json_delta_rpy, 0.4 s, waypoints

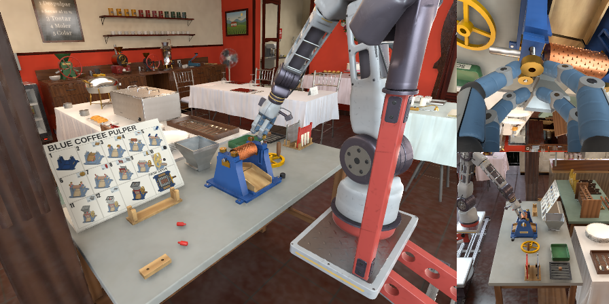R 764 -108 207, 43 9 -90, -23 97 -1, 22, tips 19 -20 147, 18 18 147, -18 11 144, -18 -11 144. Base. Camera 107 699 550, 67 -64 -38, -70 -71 -3

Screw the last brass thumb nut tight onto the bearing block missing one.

{"arm": {"position": {"x": -0.2, "y": 0.3, "z": -8.5}, "rotation": {"roll": 0.1, "pitch": 0.5, "yaw": 0.0}, "grip": 0.05, "thumb": {"thumb_x": 0.0, "thumb_y": 5.9, "thumb_z": -1.9}, "index": {"index_x": 0.0, "index_y": -7.3, "index_z": -2.3}, "middle": {"middle_x": 0.0, "middle_y": 1.0, "middle_z": 0.1}, "ring": {"ring_x": 0.0, "ring_y": -0.3, "ring_z": 0.1}}, "base": {"forward": 0.0, "left": 0.1, "turn_left": 0.0}}
